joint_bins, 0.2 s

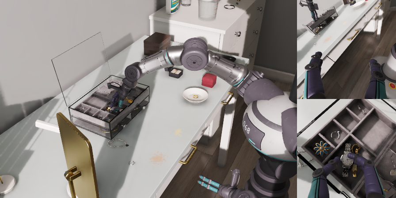R joints 127 11 -22 68 30 -33 48, 486 -346 78, 49 -9 -87, 1 -99 11, 18, tips 0 -17 96, 8 7 96, -8 18 97. L joints 130 57 23 132 23 -19 -67, 260 80 53, 10 -89 -45, -89 11 -44, 83, tips 0 50 96, 8 -49 97, -8 -49 97. Torso joints 170. Camera 608 676 809, -20 -80 -56, -97 25 -1

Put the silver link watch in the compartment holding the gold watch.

128 128 128 128 128 128 128 66 128 126 128 128 130 128 128 130 128 128 128 128 128 128 128 128 255 128 128 128 128 128 128 128 128 128 128
